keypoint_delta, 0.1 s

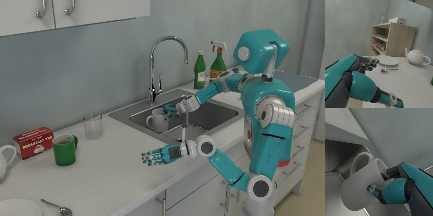R 12 663 1434, -35 91 21, -77 -41 48, 0, tips 12 25 81, 15 36 82, 5 33 82, -8 33 80, -18 42 72. L -33 526 884, -79 39 47, 57 21 79, 63, tips 10 8 81, 14 -69 82, 3 -70 83, -8 -70 80, -19 -69 68. Camera 857, 0 39 92, 100 0 0

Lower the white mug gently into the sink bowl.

R502549500499499500499499500t498527483i498485492m498494496r501496498l501499500 L500500500501500500501500500t500500500r500500500
